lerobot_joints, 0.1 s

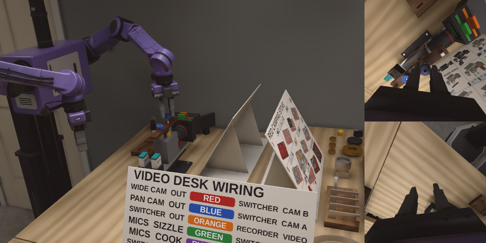R joints 160 60 15 118 87 84 144, 431 -340 250, 0 -1 -100, -71 70 0, 38. L joints 120 -12 34 54 130 84 142, 592 -12 248, 0 0 -100, 77 64 0, 26. Torso joints 810. Base. Camera 1199 -1226 755, -38 85 -37, 92 38 -8
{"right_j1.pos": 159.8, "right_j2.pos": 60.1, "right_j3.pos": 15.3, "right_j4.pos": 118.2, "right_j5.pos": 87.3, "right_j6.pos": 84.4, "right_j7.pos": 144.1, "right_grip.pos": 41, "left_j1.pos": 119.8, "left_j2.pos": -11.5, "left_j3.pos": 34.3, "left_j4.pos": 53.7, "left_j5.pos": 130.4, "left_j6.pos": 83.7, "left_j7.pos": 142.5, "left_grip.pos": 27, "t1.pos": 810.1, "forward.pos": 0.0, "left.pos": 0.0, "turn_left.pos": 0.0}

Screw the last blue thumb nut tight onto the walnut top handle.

{"right_j1.pos": 159.8, "right_j2.pos": 60.2, "right_j3.pos": 15.2, "right_j4.pos": 118.2, "right_j5.pos": 87.3, "right_j6.pos": 84.4, "right_j7.pos": 144.1, "right_grip.pos": 41, "left_j1.pos": 119.0, "left_j2.pos": -11.4, "left_j3.pos": 34.2, "left_j4.pos": 54.3, "left_j5.pos": 130.3, "left_j6.pos": 82.3, "left_j7.pos": 143.3, "left_grip.pos": 0, "t1.pos": 810.1, "forward.pos": -0.1, "left.pos": 0.0, "turn_left.pos": 0.0}
